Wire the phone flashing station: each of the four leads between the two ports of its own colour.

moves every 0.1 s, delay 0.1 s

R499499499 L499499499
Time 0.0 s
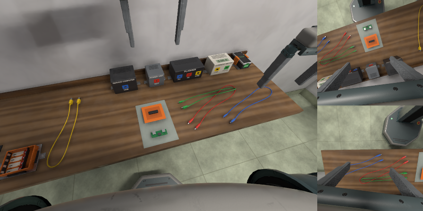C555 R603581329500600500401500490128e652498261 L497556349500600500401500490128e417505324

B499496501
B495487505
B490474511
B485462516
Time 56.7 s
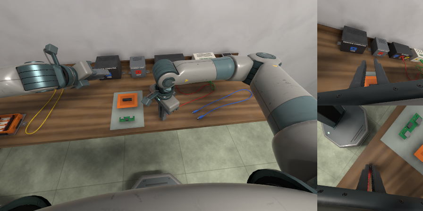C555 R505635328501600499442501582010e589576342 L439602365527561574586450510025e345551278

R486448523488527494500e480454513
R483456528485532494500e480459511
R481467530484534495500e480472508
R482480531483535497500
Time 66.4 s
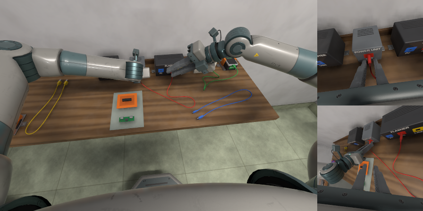C555 R512599364427565522568573508023e638566313 L470632395492571570599501511022e398558327

R504502495500489496500 L500490492
R507503492500480492500 L501482487
R511505489500472489500 L502476482501499499500e495487499
R512505487501467487500 L508469476501500494504e491484497
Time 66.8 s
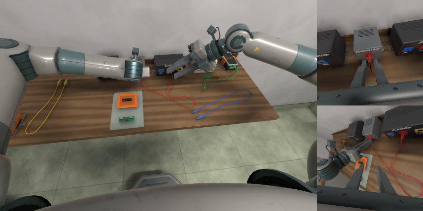C555 R515600362430570508570568521041e636565315 L471627392492571570599500511022e397556327

R513506485502464486500 L517460470502500487500
R514506485504463485500 L528454464502500478500
R515506485505463485500 L537451460503500470500
R515506485506463486500 L539455461504500468500e483511490
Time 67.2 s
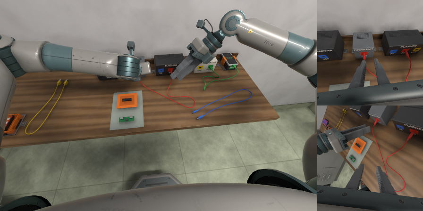C555 R519602358442580486566557549041e630563321 L478615382504570571598483511026e393552325

R515507485507464486500 L536461465504500470500e488513492
R515507486508464487500 L527472474503500478500
R516508486510464488500e478487517 L516484485
R516508486511464489500e482490513 L506494493501500495500
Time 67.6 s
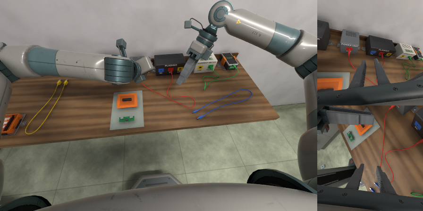C555 R526605353467590472542540582041e620559330 L490602371526562574587451510026e388556322

R517509485512464490500e486490510
R517511484513464491500e490494507
R518514483514464492500e496498503
R519517483515464494500
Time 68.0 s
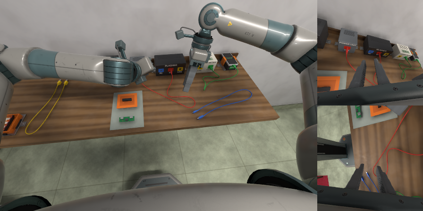C555 R531608349486596476511525596041e618556332 L490602371527561575586450510026e388557322

R522521481515464495500
R523528480514467497500
R524536479513472498500
R522539480510478499500
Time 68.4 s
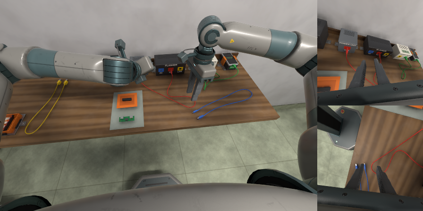C555 R539616343499600491471508595041e620557330 L490601371527561575586450510026e388556322

R518536482507484500500
R513526487504489500500
R507514492
R502505497
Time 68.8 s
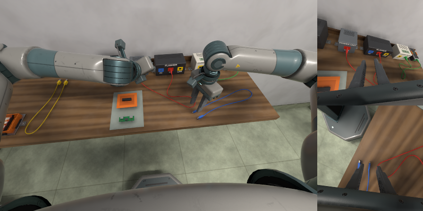C555 R544628338500600499453500588041e627564324 L490601371527561575586450510026e388556322

hold
hold
hold
R497507497500500500478
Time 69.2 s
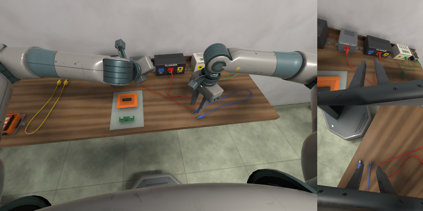C555 R545629337500600499452500588041e628565323 L490601371527561575586450510026e388556322

R494515496
R493522496501501500500
R494523497
R496520498
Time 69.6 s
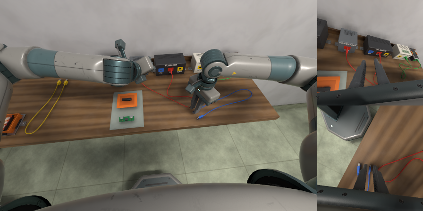C555 R543635336500600500453500588019e627567323 L490601371527561575586450510026e388556322

R498515498
R499510498
R499505499500500500481
hold
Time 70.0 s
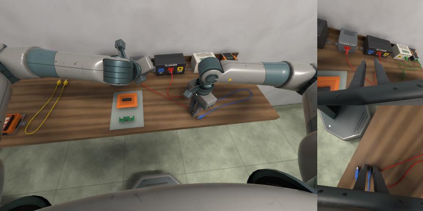C555 R543640336500600500453500588019e627571323 L490601371527561575586450510026e388556322

hold
hold
hold
R499492499
R499483500499501500500e500488503
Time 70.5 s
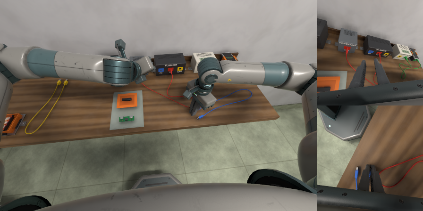C555 R543640336500600500453500588006e626572323 L490601371527561575586450510026e388556322

R498469505497506499500
R496458511494512497500
R492451519489521496500
R489449526485529495500
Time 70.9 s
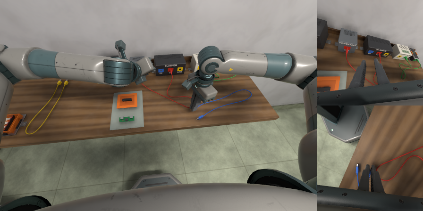C555 R542630339501600495461505592006e625567325 L490602371527561575586450510026e388557322

R487457530482533496500
R487469531481535497500
R487481531481535500500 L500498499
R487489531482535502500
